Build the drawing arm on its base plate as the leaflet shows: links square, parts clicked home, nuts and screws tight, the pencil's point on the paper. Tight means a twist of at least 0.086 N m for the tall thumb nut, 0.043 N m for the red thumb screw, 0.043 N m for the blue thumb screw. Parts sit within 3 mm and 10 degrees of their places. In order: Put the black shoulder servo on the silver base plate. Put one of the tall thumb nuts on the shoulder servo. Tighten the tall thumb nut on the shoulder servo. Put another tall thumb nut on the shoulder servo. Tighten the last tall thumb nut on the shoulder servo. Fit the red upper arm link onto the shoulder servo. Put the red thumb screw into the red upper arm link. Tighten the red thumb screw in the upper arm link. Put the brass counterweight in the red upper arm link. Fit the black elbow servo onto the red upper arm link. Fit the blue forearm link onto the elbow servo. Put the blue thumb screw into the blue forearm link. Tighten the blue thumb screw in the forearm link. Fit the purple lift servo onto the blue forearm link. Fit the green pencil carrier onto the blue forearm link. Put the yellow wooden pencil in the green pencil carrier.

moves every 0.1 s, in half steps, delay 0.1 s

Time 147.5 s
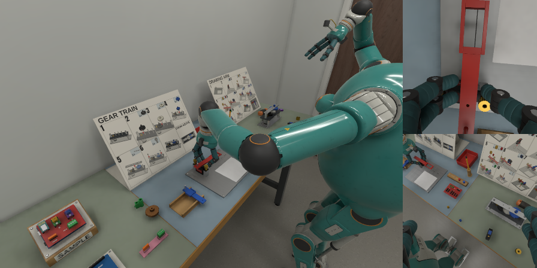C531 R633546499438578496506509599126t500425646i512574647m488574647e715544540 L502631419493599507577510437027t500522645i512478647m488479646e533570345

L500468500
L500476500
L501494498
hold
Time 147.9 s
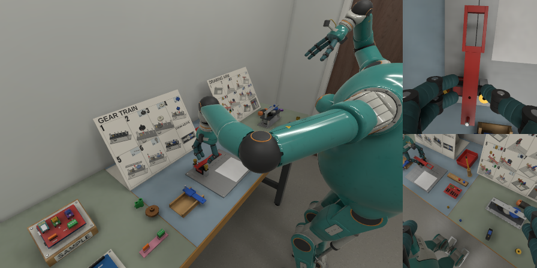C531 R633546499438578496506509599126t500425646i512574647m488574647e715544540 L502626419493599507577510437027t500522645i512478647m488479646e533568344

hold
L498498496497500497500t500492500i500506499m500508500
L497498492495502493500t500490500m500510500
L495500490495502493500t500495500i500506500m500506500
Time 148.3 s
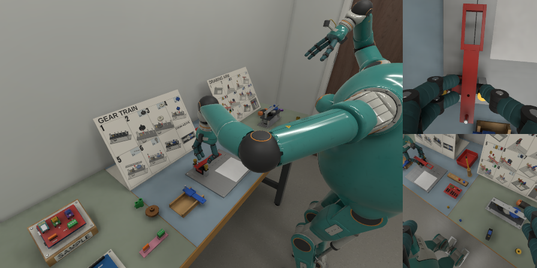C531 R633546499438578496506509599126t500425646i512574647m488574647e715544540 L502626418494600506577508437020t500519646i512481647m488482646e533568345

L496500489494500495500t500496500i500505500m500505500
L496498489492500493500t500498500i500505500
L496498489494502492500i500501500m500501500
L497500492495502493500t500493497i500505498m500505498
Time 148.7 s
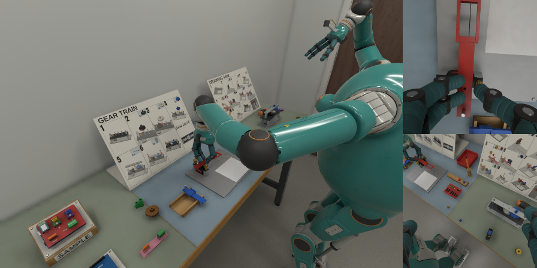C531 R633546499438578496506509599126t500425646i512574647m488574647e715544540 L502626415500600501577501436009t500513646i512487647m488488646e532568346

L497498492494502495500t500497499i500502499m500502499
L497498495495500496500t500494497i500505498m500505498
Lt500493497i500507498m500506498
Li500506498
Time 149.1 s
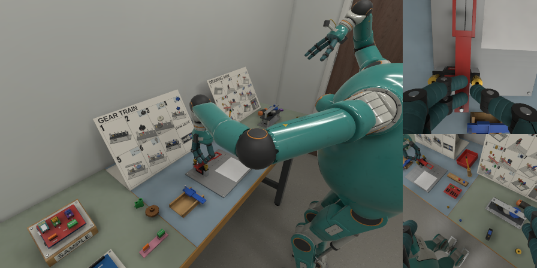C531 R633546499438578496506509599126t500425646i512574647m488574647e715544540 L501625414503600498576496436000t500508643i512490645m488492645e532568348

Lt500506503i500498502m500496502
L500502500
L500506500
L500508500m500498501
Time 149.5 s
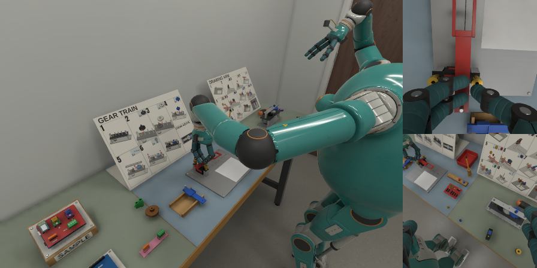C531 R633546499438578496506509599126t500425646i512574647m488574647e715544540 L501626414503600498576496436004t500511645i512490646m488490646e532568348

L500510500i500499500
L500510500
L500500500
hold
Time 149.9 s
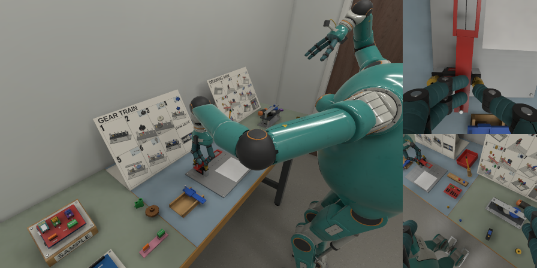C531 R633546499438578496506509599126t500425646i512574647m488574647e715544540 L501627414503600498576497436005t500512646i512490646m488490646e532569348

Lm500499501
hold
Lm500498501
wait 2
L501504498
L501508498
